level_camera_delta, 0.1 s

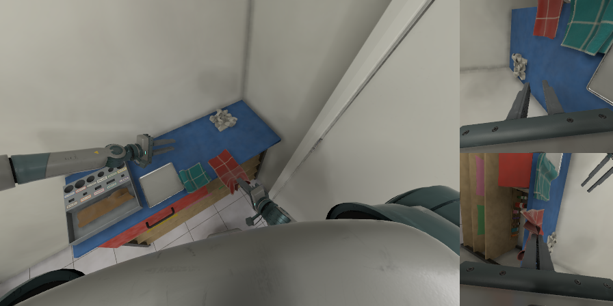R 49 735 295, -48 47 74, -25 -88 40, 3. L -291 671 466, 54 59 61, -25 80 -55, 30. Base. Head -12 58. Camera 1609, 0 85 53, 100 0 0

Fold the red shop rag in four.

R500499500499500500501 L500500500 B500500500
